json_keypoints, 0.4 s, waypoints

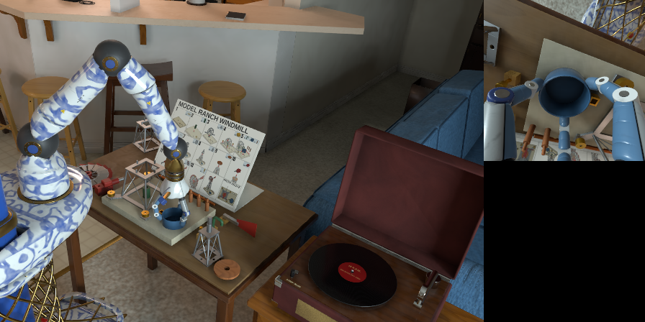R 255 -337 64, -1 0 -100, 41 91 0, 73, tips 0 -44 146, 39 22 147, -38 22 147. Base. Camera -813 -949 1009, 81 30 -51, 39 -92 8
{"arm": {"points": [256.2, -336.9, 184.3, 236.3, -379.3, 64.5, 274.1, -294.5, 64.2], "thumb": [0.0, -43.9, 146.4], "index": [39.2, 22.1, 146.5], "middle": [-38.5, 22.3, 146.7]}, "base": [0.0, 0.0, 0.000]}

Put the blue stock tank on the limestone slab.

{"arm": {"points": [256.8, -337.3, 177.9, 239.9, -372.6, 57.9, 271.6, -301.4, 57.8], "thumb": [0.0, -28.3, 143.3], "index": [18.3, 10.3, 141.7], "middle": [-17.9, 11.9, 141.6]}, "base": [0.0, 0.1, 0.000]}
